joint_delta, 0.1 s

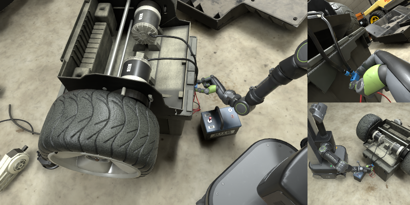R joints 99 45 24 108 -38 66 50, 540 -135 219, 67 70 -25, 73 -69 4, 10, tips 17 30 113, 20 61 112, 7 50 62, -13 48 55, -26 46 51. Torso joints 135. Camera 172 295 1119, 42 -23 -88, -63 -77 -10

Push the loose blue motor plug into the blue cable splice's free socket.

R504502499503500499498490t503520493i503483494m500500500r500500500l500500500
